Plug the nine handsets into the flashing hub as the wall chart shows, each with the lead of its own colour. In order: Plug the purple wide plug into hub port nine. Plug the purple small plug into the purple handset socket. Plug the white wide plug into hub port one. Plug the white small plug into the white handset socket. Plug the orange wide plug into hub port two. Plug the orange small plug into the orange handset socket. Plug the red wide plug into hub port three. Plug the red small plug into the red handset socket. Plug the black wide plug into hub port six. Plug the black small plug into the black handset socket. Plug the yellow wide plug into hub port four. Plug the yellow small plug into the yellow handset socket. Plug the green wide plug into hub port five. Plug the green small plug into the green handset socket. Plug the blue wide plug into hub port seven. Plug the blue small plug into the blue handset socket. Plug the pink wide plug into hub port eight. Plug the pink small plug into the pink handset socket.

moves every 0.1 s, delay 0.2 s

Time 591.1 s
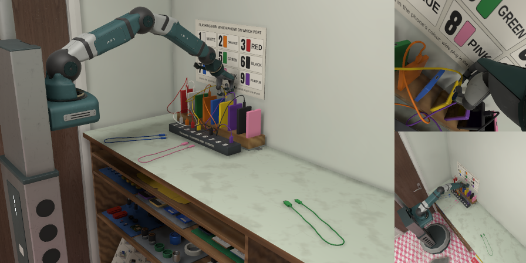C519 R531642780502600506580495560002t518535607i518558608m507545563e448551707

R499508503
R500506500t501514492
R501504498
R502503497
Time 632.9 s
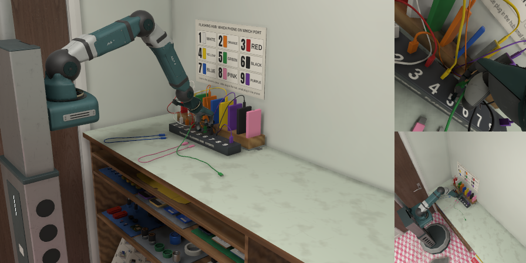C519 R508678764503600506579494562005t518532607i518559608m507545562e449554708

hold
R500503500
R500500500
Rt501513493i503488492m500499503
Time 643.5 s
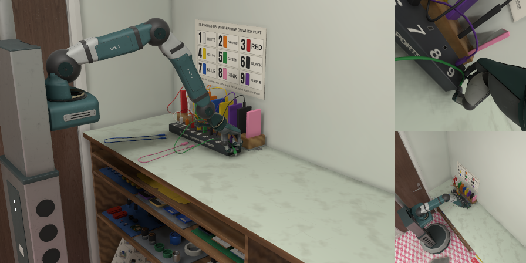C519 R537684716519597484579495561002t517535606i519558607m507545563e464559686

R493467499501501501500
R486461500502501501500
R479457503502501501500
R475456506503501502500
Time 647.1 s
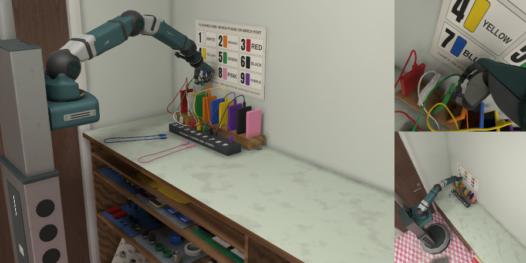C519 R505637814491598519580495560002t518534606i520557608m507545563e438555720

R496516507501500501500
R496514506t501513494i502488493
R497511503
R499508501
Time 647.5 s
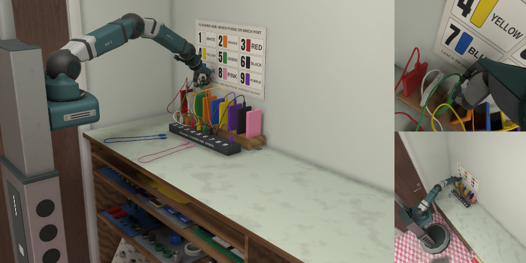C519 R504642816491598520580495560002t519534607i518557607m507545563e438559721

R500506500
R501504498
R502503497
R503503496
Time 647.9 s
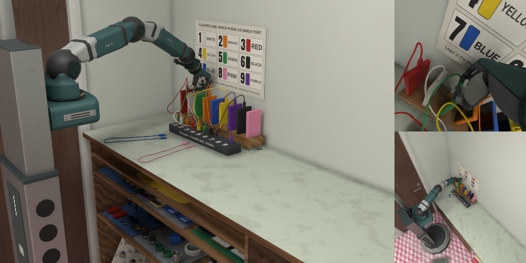C519 R503645817491597520580495560002t519534607i519558608m507545563e438561722

R504503495499500500500
R504503495
hold
hold
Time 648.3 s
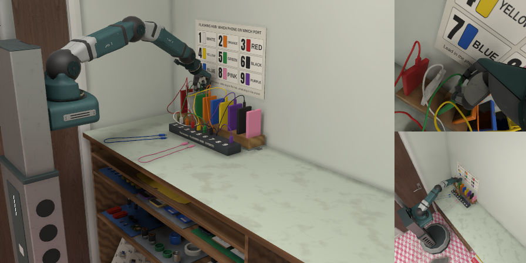C519 R504645816491598520580495560002t519534607i519557608m507545563e438560721

R501503498
hold
Rt501515492i503486491
R501503498499499500500t500516491i503485490
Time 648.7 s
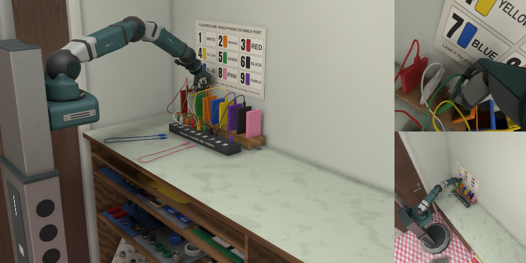C519 R504645815491598520580495560002t519534607i519557608m507545563e438560721

R502503497499499499500t500517491
R502503497499499499500
R502504497
R502505498
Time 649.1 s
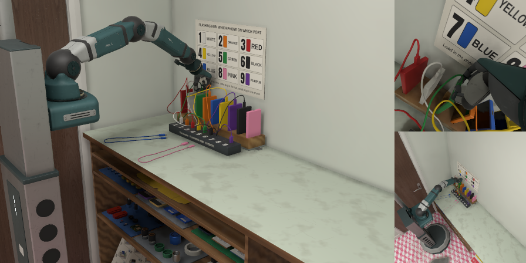C519 R505645815492598519579494561002t520534607i519557607m507545563e438560721

R502506498
R501506498
R501507498
R501507499
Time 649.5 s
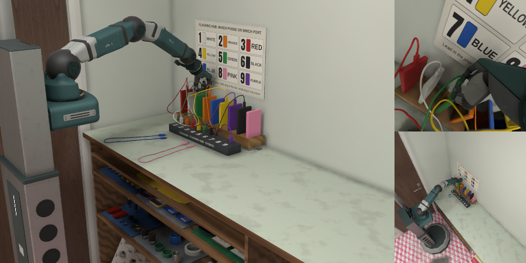C519 R505645815492598519579494561002t520534607i519557607m507545563e438560721

R501508499
hold
hold
hold
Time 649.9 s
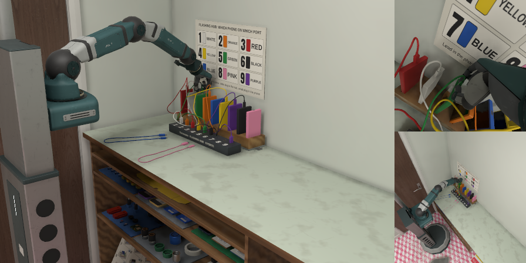C519 R505645815493598519579494561002t519534607i519557607m507545563e439561721

R501509498
hold
hold
R501509499
hold
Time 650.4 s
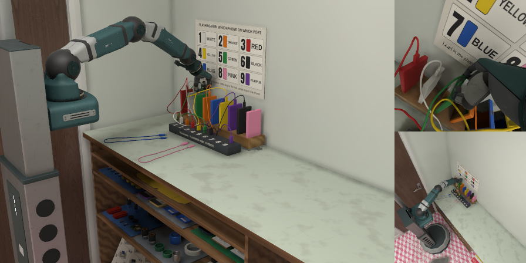C519 R505646815493598519579494561002t519534607i519557607m507545563e439561721

R501510499
hold
hold
R501510499
hold
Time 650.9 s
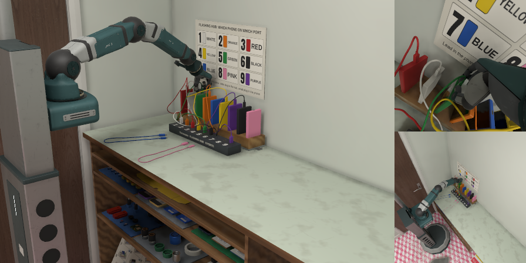C519 R505646815493598519579494561002t519534607i519557607m507545563e439561721

hold
hold
R501510499498499500500
R501510499498498500500
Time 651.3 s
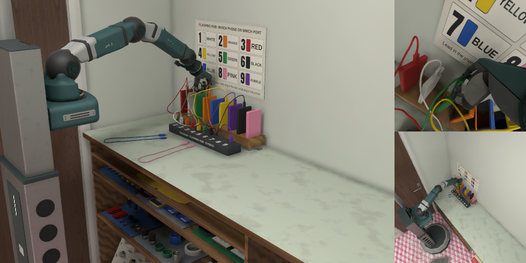C519 R505646814493598519579494561002t519534607i519557607m507545563e439561721

hold
R500509500
hold
R501509499
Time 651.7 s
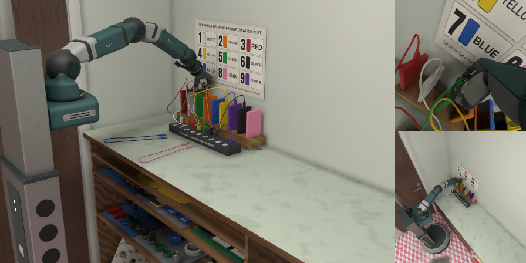C519 R505647814493598518578494563002t519534607i519557607m507545563e439561721

R501510499
hold
hold
hold
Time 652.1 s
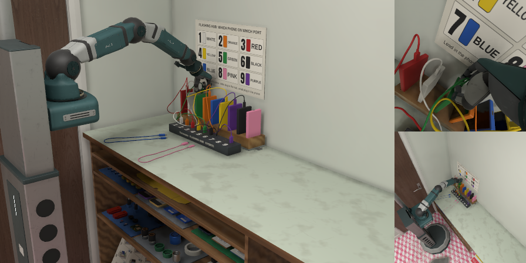C519 R505647814493598518578494563002t519534607i519557607m507545563e439562721

hold
R500509500500502502500
R499508500502504503500
R499508501
R499508502t500517490i503485491
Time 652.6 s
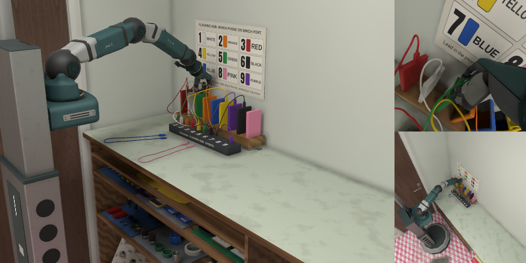C519 R505647815492598520580494560002t519534607i519557607m507545563e439561721

R498508502500500501500
R498509502
hold
R498509501
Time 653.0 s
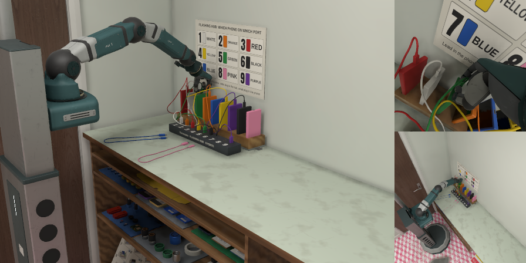C519 R505647815492597521580494559002t518534606i519557607m507545563e438561721

R498510502
hold
R499510501
hold
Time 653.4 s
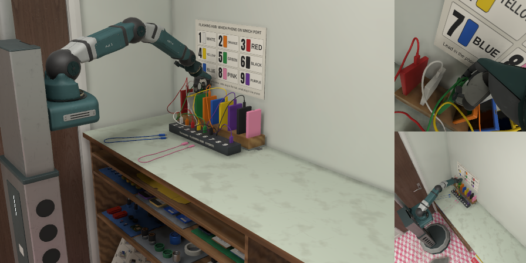C519 R504647816491597522580494559002t517534606i519557607m507545563e438561722

hold
hold
hold
R500506499
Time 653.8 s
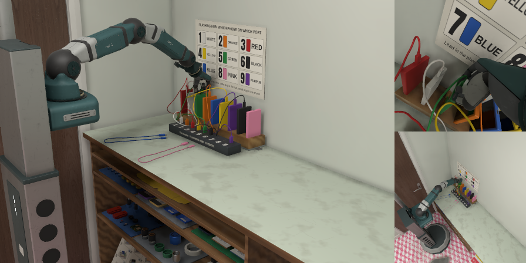C519 R504648816491597521580494560002t517534606i518557607m507545563e438562722

hold
hold
hold
hold
hold
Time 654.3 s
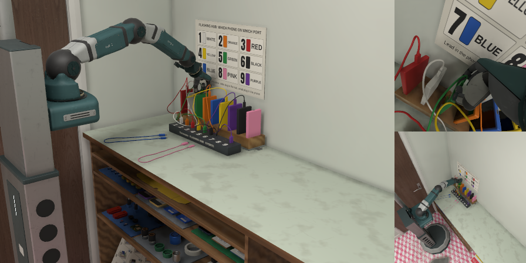C519 R504648816491597521580494560002t517535606i518557607m507545563e438562722

hold
hold
hold
hold
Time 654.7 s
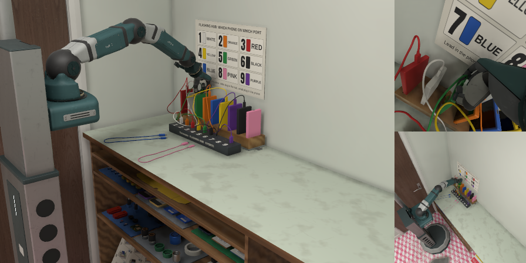C519 R504648816491597521580494560001t517535605i518557607m507545563e438562722

Rt502515493
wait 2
R500502500
R501499499499499500500t501512495i502488494
Rt501504498i501496498
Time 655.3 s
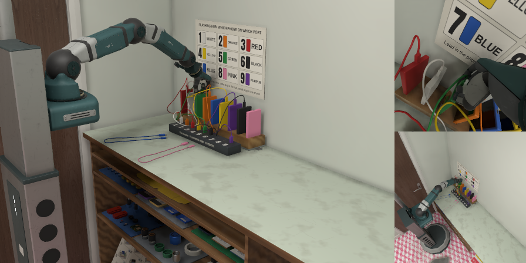C519 R504648816491597521580494560001t517535605i519557607m507545563e438562722

R501499499t500499500i500501500
Rt500497500i500503499
hold
hold
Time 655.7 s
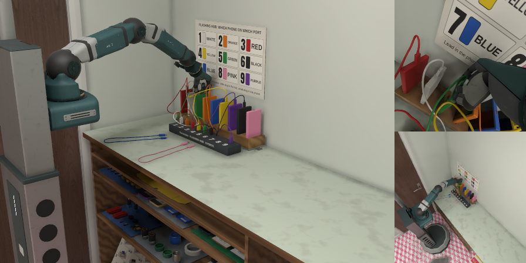C519 R504648815491598520580495560002t517535606i518558608m507545563e438562722

R501498500
R502492498499500500500
R503483495i499502501
R500472493t500501500
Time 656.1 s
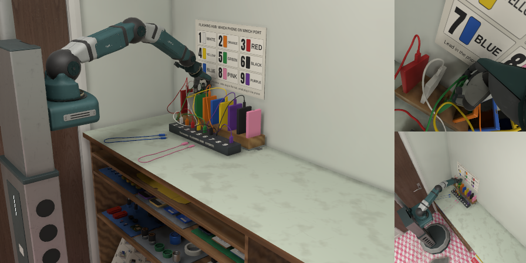C519 R504648815491598520580495560005t517532606i519559606m507545563e438561721

R495466492i499502501
R485466487499498500500i500502500m500499504
R474470482498496499500t500495501i499506500m500500506
R464480476497495499500m500500506
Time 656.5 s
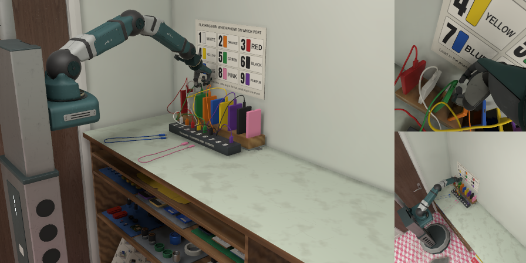C519 R504637812492598520580495560005t517533606i518560607m507545563e437552719

R458490473497494499500m499500506
R455496472496493498500t501498500m499499505
R455497473496492498500m500499504
R455500472496491498500m500500502
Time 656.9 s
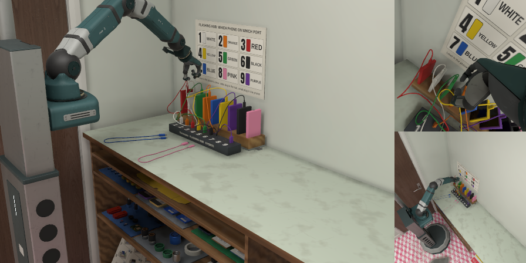C519 R488628801493598516574495566012t517528607i517566608m506544571e427530710

R457507473495490497500m500500501
R465521477494488495500m500500501
R474535481494487493500t500499500i500501500
R483545487494487493500
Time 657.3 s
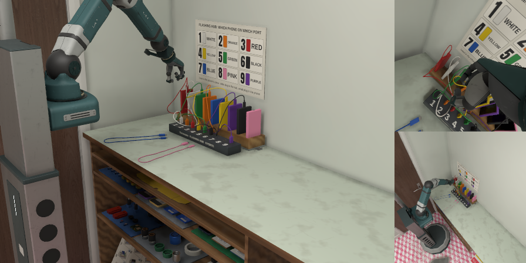C519 R472629790496599510566495575013t517527606i517567608m506544574e420521705

R490549490494487492500
R494549492495488492500
R495547493495489493500
R496543495496491494500
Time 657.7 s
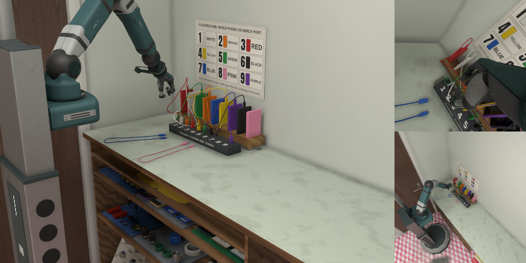C519 R465646783506600502550495587014t517527606i517568608m506543574e421525710

R497540496498494496500
R498537498
R499534499500499499500
R500529500
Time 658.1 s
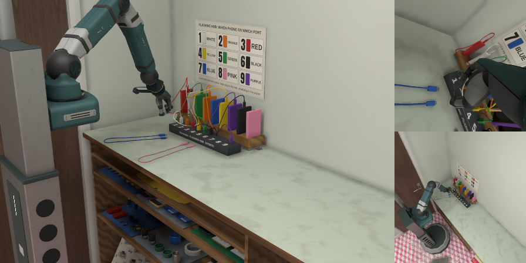C519 R463668781515599498537497593014t517527606i517568608m506544574e426540719

R500524500
R500514500
R500505499
hold
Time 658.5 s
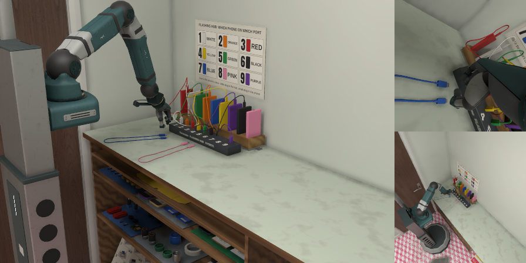C519 R463679781515599498536497593014t517527606i517568608m506544574e429548722

hold
R494507503499495497500t500501500i500499500
R488514505498489494500t500503499i500497499m500500498
R486517505498488493500t500501500i500499500m499500500
